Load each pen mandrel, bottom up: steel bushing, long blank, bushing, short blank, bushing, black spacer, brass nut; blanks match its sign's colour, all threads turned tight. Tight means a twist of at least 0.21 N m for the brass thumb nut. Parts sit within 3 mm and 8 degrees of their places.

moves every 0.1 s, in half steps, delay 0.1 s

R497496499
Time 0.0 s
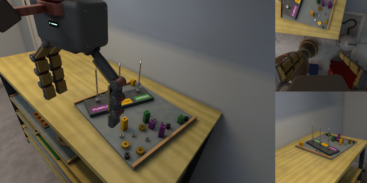C533 R481549310500600500587500450132e398417299

B503500500
B512500500
B521500500
B525500500
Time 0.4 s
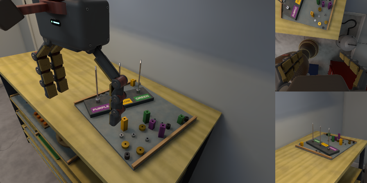C533 R482548312500600500587500450132e399417300

B522500500
B513500500
hold
hold
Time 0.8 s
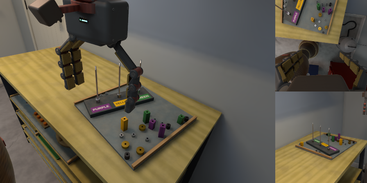C533 R486549321500600499587500450132e403417308

hold
hold
hold
hold
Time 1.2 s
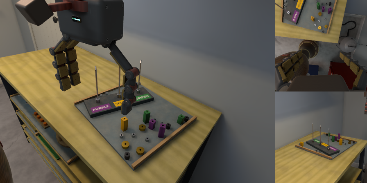C533 R485548319500600500587500450132e403417307

hold
hold
R492504514500494500460
R492512534500488500460
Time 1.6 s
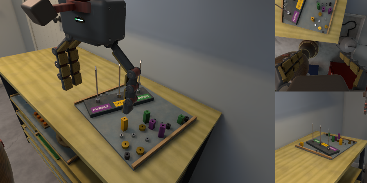C533 R486549319500600500587500450132e403417307

R489522554500478500460
R487524562500470500500
R484526566502464499500
R484524566502462499460
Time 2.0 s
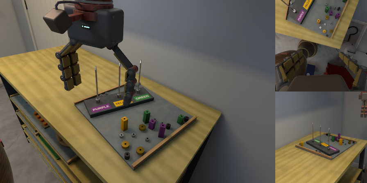C533 R484554330500600499594500466126e406418311

R483524564503458501460
R486526565503454501460
R486528565503454501460
R487526567502454499460
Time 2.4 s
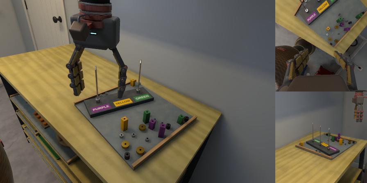C533 R481560344500600499600500496092e409420316

R485524568503454498460
R484526566502456499460
R483526564503458501460
R486526565503462501463
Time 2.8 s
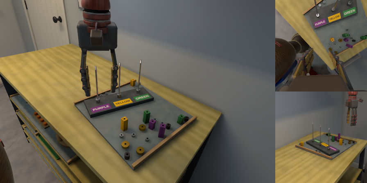C533 R479565358500600499596500527055e412423322

R486526565503466501500
R485526563502472499500
R486524561502482499500
R489520554502490499500
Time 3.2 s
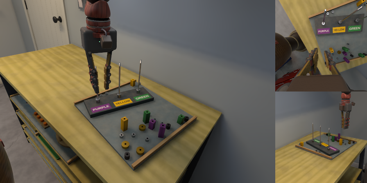C533 R476571371500600500588500548022e416426330

R489514538
R494506522
R496500509
hold
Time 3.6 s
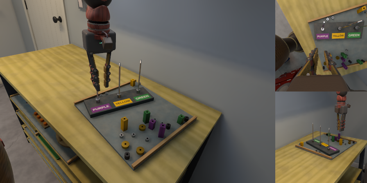C533 R475575378500600500586500550023e418429335

hold
hold
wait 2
R496494497
hold
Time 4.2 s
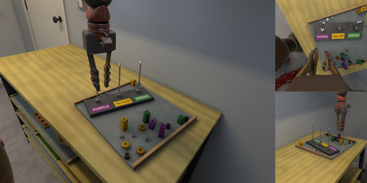C533 R475575379500600500586500550023e418429335

hold
hold
hold
R509508488
R522522474
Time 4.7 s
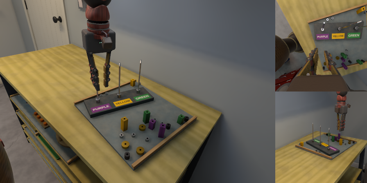C533 R474574378500600500586500550023e417429335

R540544457
R555558442
R563568436
R563568436
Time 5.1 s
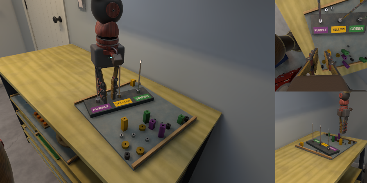C533 R484584369499600500586500550023e426434335

R553570443
R539572455
R525568470
R514558483
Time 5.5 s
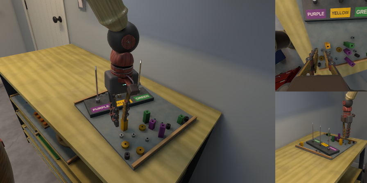C533 R494599359499600501586501550023e439443333

R505540493
R499524498
R497508499
hold
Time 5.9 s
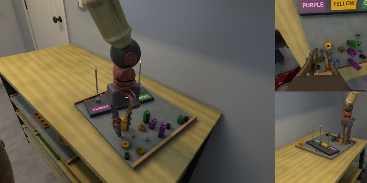C533 R496608358499600500586500550023e445450334

hold
R498508501501500497500
R498520501
R497526499499500498500
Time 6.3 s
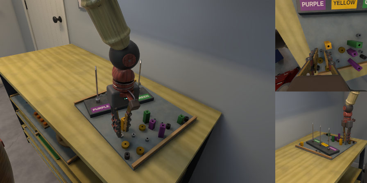C533 R496609358501600501586499550023e445450334

R497524499499500498487
R498518501
R497510499
R497502499
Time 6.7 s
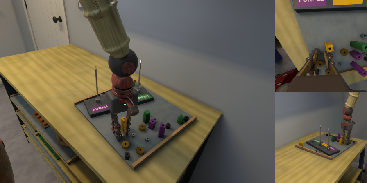C533 R496614358501600500586499550020e448454336

hold
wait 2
R497496499500500500497
hold
hold
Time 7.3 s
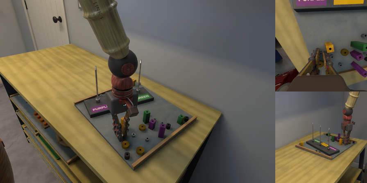C533 R496615358501600500586499550012e448455336

R499478498
R499456498
R498422501
R497402502
